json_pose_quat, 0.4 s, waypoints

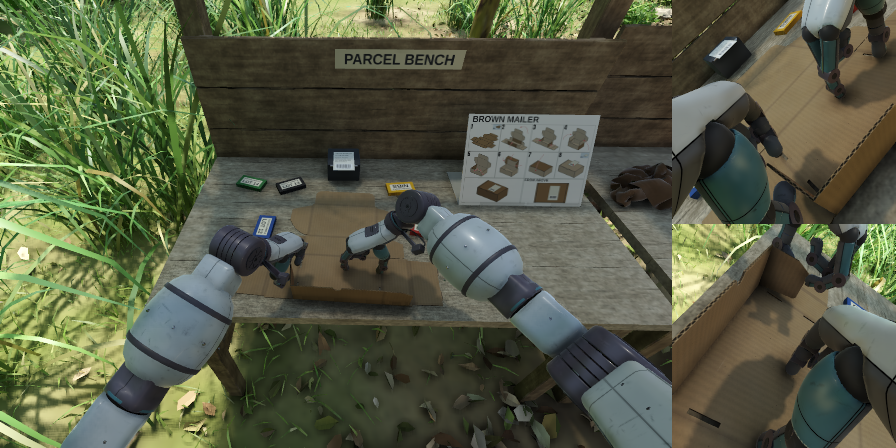R 665 -75 22, 0 1 -100, 9 100 1, 49, tips 23 10 153, 21 105 155, 9 54 91. L 627 119 57, 5 -2 -100, -89 44 -6, 17, tips 24 -31 134, 26 -84 135, 8 -54 93. Base. Head 0 46. Camera 111 1 766, 70 0 -72, 0 -100 0
{"right": {"position": [0.665, -0.075, 0.022], "rotation": [0.001, 0.044, 0.999, 0.004], "gripper": 0.049, "thumb": [0.023, 0.010, 0.153], "index": [0.021, 0.105, 0.155], "middle": [0.009, 0.054, 0.091]}, "left": {"position": [0.627, 0.119, 0.057], "rotation": [0.017, -0.527, 0.850, -0.023], "gripper": 0.017, "thumb": [0.024, -0.031, 0.134], "index": [0.026, -0.084, 0.135], "middle": [0.008, -0.054, 0.093]}, "base": [0.000, 0.000, 0.000], "head": [0.000, 0.799]}

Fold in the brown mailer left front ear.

{"right": {"position": [0.663, -0.077, 0.006], "rotation": [-0.002, 0.041, 0.999, 0.007], "gripper": 0.048, "thumb": [0.022, 0.012, 0.153], "index": [0.022, 0.105, 0.155], "middle": [0.009, 0.054, 0.090]}, "left": {"position": [0.628, 0.081, 0.059], "rotation": [0.014, -0.508, 0.861, -0.022], "gripper": 0.016, "thumb": [0.024, -0.033, 0.133]}, "head": [-0.002, 0.799]}
